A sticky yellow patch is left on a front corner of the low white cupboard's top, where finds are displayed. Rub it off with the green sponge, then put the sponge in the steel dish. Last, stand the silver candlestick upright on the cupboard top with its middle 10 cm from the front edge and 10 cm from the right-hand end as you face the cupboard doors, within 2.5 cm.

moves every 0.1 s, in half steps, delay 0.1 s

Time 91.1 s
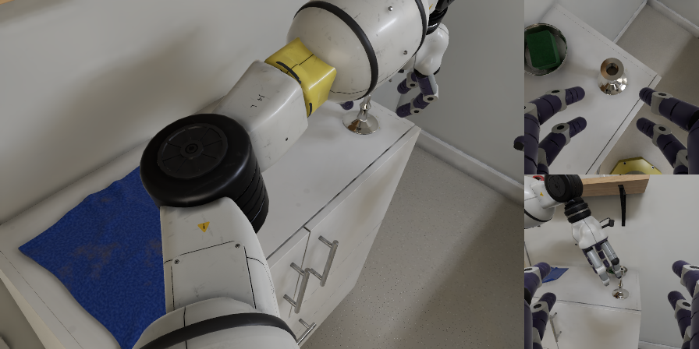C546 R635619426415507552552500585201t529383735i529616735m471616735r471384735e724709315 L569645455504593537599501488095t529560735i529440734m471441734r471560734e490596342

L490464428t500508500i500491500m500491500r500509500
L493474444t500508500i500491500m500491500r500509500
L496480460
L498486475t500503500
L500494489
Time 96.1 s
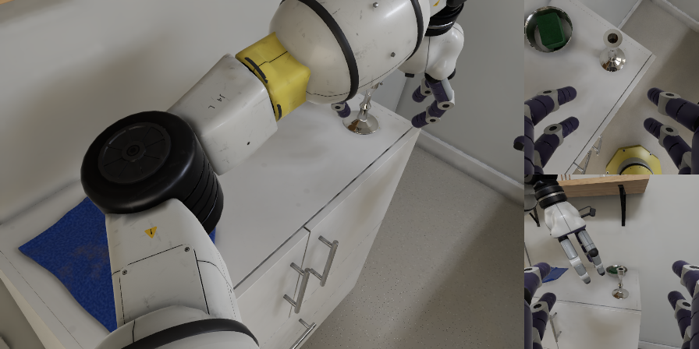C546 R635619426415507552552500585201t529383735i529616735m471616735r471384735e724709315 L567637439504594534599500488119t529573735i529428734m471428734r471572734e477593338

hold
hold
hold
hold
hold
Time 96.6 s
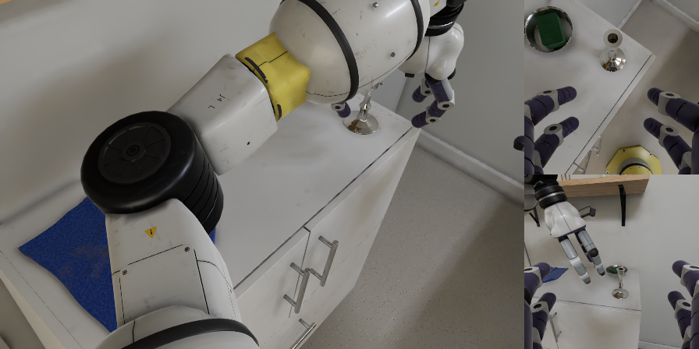C546 R635619426415507552552500585201t529383735i529616735m471616735r471384735e724709315 L567637439504594534599500488119t529573735i529428734m471428734r471572734e477593338

hold
hold
hold
hold
hold
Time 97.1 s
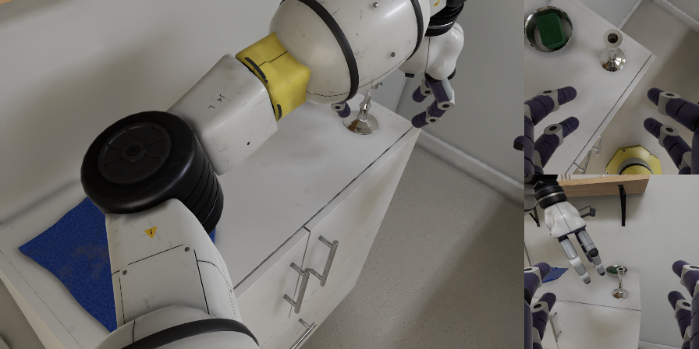C546 R635619426415507552552500585201t529383735i529616735m471616735r471384735e724709315 L567637439504594534599500488119t529573735i529428734m471428734r471572734e477593338

hold
hold
hold
hold
hold
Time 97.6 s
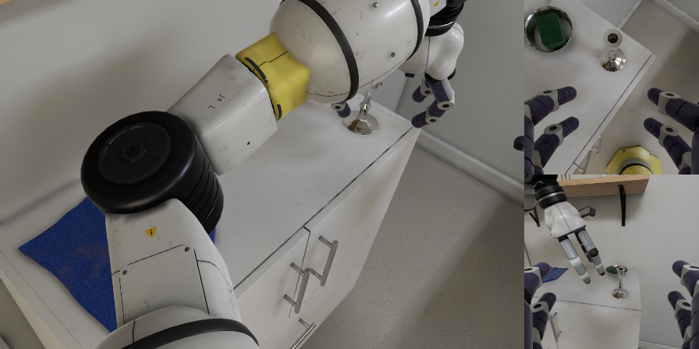C546 R635619426415507552552500585201t529383735i529616735m471616735r471384735e724709315 L567637439504594534599500488119t529573735i529428734m471428734r471572734e477593338

hold
hold
hold
hold
hold
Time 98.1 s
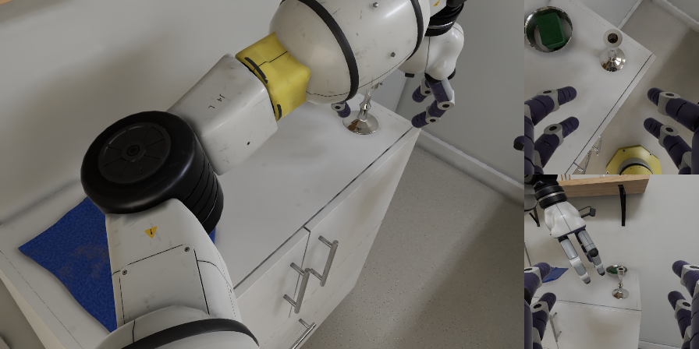C546 R635619426415507552552500585201t529383735i529616735m471616735r471384735e724709315 L567637439504594534599500488119t529573735i529428734m471428734r471572734e477593338

done
